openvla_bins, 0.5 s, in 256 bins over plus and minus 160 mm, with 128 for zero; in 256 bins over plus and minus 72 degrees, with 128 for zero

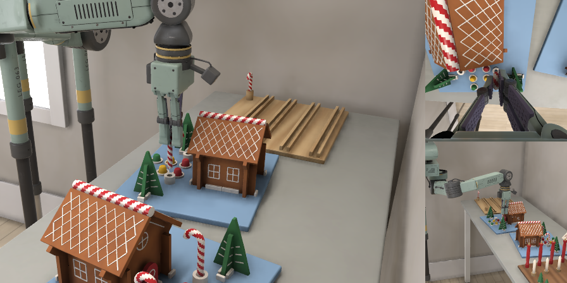R -75 -13 910, -4 91 41, -31 37 -87, 9. Base. Camera 474, 3 -91 -40

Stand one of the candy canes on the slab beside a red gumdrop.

127 133 130 129 127 128 17 128 128 128
